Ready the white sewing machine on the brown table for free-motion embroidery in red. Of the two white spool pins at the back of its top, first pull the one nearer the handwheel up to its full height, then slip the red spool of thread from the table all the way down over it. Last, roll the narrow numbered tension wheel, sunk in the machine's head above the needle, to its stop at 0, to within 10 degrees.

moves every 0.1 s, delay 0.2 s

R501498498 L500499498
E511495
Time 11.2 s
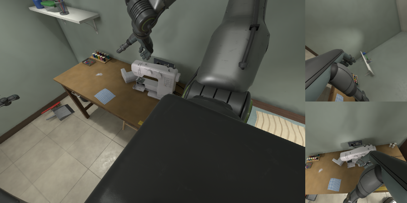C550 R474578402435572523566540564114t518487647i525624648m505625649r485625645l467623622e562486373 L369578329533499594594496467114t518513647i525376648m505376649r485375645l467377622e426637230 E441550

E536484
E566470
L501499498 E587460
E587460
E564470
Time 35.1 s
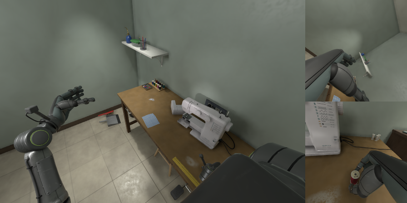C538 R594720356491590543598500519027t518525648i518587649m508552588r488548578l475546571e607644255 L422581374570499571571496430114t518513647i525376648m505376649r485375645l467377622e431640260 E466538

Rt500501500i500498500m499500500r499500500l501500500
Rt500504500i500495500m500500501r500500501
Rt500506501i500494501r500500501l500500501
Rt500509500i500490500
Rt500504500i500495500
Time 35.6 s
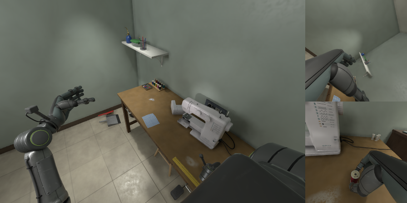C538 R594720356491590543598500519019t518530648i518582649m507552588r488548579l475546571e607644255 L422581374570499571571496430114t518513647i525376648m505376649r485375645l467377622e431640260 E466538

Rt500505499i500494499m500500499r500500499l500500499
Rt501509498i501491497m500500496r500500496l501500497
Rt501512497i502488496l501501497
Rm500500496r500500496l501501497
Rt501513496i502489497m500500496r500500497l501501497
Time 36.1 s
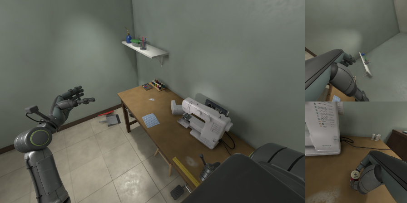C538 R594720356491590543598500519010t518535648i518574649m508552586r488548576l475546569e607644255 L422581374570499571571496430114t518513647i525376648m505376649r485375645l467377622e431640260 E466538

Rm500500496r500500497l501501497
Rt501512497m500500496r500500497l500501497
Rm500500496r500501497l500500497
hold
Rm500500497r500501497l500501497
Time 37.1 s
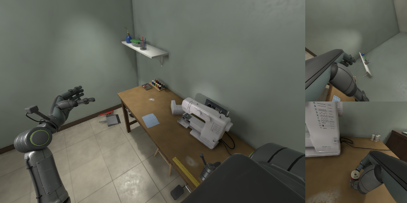C538 R594717356492590543598500519010t518536648i519575649m508552576r489549568l474549561e608643255 L422581374570499571571496430114t518513647i525376648m505376649r485375645l467377622e431640260 E466538

R507440521500502500500r500502499
R509438526500503500500
R509438529500503500500
R510438530500503500500
R509438530500503500500
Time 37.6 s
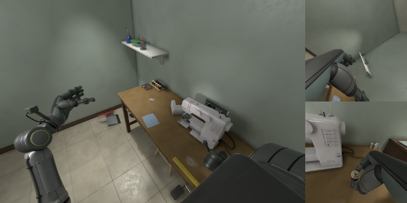C538 R596694364493590543599500516010t518536648i519575649m508553575r488551566l474550561e620636264 L422581374570499571571496430114t518513647i525376648m505376649r485375645l467377622e431640260 E466538

R510437530500503500500
R510437530500503500500
R511437530500503500500
R512438531500503500500
R514440532500503500500
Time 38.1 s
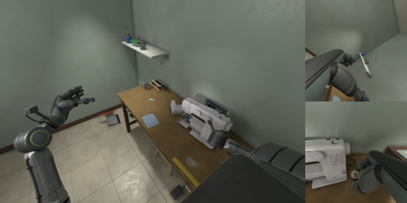C538 R600669377494590544599500512010t518536648i519575649m508553575r488551566l474550561e636618288 L422581374570499571571496430114t518513647i525376648m505376649r485375645l467377622e431640260 E466538

R516442533500503500500
R519446535499503499500
R524449537499504499500
R530456540500505500500
R536465543500505500500
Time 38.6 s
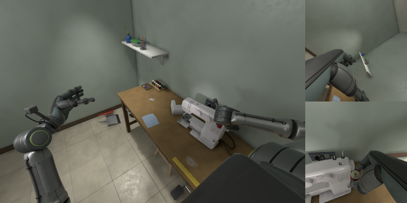C538 R607646391497590544600500508010t518536648i519575649m508553575r488551566l474550561e646584312 L422581373570499571571496430114t518513647i525376648m505376649r485375645l467377622e431640260 E466538

R542476544500505500500
R546487544500504500500
R546495540500504500500
R540501533
R530506524501503499500
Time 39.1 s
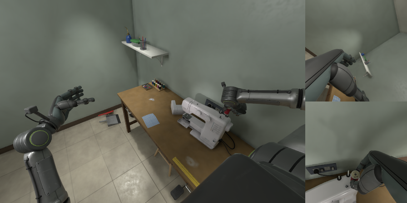C538 R624635410499590544600500501010t518536648i519575649m508553575r488551566l474550561e646556324 L422581373570499571571496430114t518513647i525376648m505376649r485375645l467377622e431640259 E466538

R517512513
R508513504501501499500
R502510499
hold
hold
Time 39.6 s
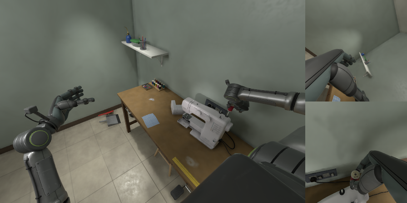C538 R633639418501590544600500498010t518536648i519575649m508553575r488551566l474550561e644564324 L421581373570499571571496430114t518513647i525376648m505376649r485375645l467377622e431640259 E466538

hold
hold
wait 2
R500498497
hold
hold
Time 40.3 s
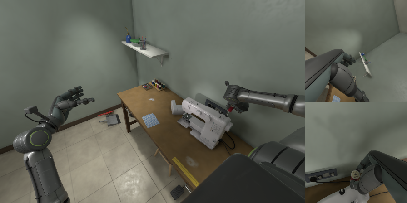C538 R633640418501590544600500498010t518536648i519575649m508553575r488551566l474550561e644566323 L422581373570499571571496430114t518513647i525376648m505376649r485375645l467377622e431640259 E466538

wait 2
R500499499
R500500500
R500501500
R500502499
R500502498
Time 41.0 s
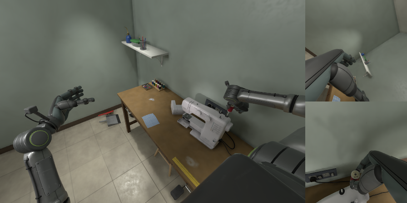C538 R633640418501590544600500498010t518536648i519575649m508553575r488551566l474550561e645566323 L422581373570499571571496430114t518513647i525376648m505376649r485375645l467377622e431640259 E466538

R500502498
R500501498
R500501498
hold
hold
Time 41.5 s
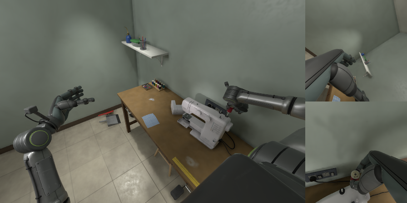C538 R633641418501590544600500498010t518536648i519575649m508553575r488551566l474550561e644569323 L422581373570499571571496430114t518513647i525376648m505376649r485375645l467377622e431640259 E466538

hold
R500502498
R499506498
R500510498
R500511498
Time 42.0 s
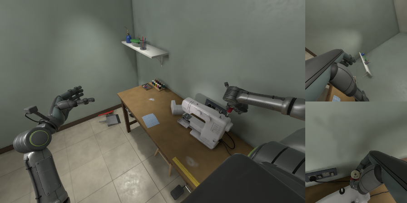C538 R633642418501590544600500498010t518536648i519575649m508553575r488551566l474550561e644570323 L422581373570499571571496430114t518513647i525376648m505376649r485375645l467377622e431640259 E466538

R500511498
R500511498
R500511498
R500511498
R500511498
